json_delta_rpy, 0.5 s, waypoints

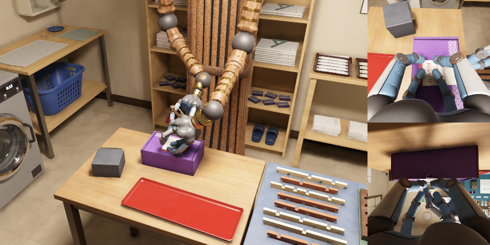R 453 -4 116, 85 -9 -53, 45 66 60, 30, tips 0 -19 179, 20 0 179, 0 30 179, -30 0 179. L 570 -8 114, 4 -69 -72, -68 -54 49, 35, tips 0 28 179, 28 0 179, 0 -27 179, -28 -1 179. Base. Camera 1697 537 1026, -78 -32 -54, -38 92 0

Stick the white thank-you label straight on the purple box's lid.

{"right": {"position": {"x": -1.8, "y": -0.8, "z": 0.0}, "rotation": {"roll": -0.1, "pitch": -0.1, "yaw": -0.1}, "thumb": {"thumb_x": 0.0, "thumb_y": -0.2, "thumb_z": 0.4}, "index": {"index_x": -1.2, "index_y": 0.2, "index_z": -0.2}, "middle": {"middle_x": 0.0, "middle_y": -0.5, "middle_z": -0.1}, "ring": {"ring_x": 0.1, "ring_y": 0.4, "ring_z": -0.3}}, "left": {"position": {"x": -1.2, "y": 0.2, "z": -4.7}, "rotation": {"roll": 0.0, "pitch": 0.1, "yaw": -0.1}, "grip": 0.25, "thumb": {"thumb_x": 0.0, "thumb_y": -0.2, "thumb_z": 0.1}, "index": {"index_x": -0.1, "index_y": 0.0, "index_z": 0.0}, "middle": {"middle_x": -0.9, "middle_y": -13.3, "middle_z": 4.6}, "ring": {"ring_x": -11.1, "ring_y": -0.9, "ring_z": 4.1}}, "base": {"forward": -0.2, "left": 0.0, "turn_left": 0.0}}
